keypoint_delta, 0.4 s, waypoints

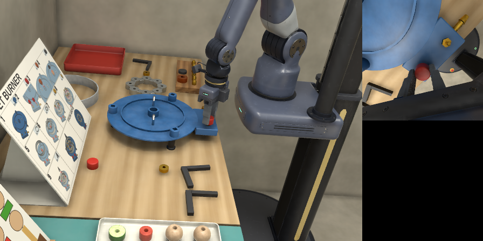R 159 624 1082, 0 100 0, 52 0 85, 31. Base. Camera 701, 6 51 86, 99 -11 0

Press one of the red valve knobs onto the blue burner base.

R500498500492501485510501514 B500500500
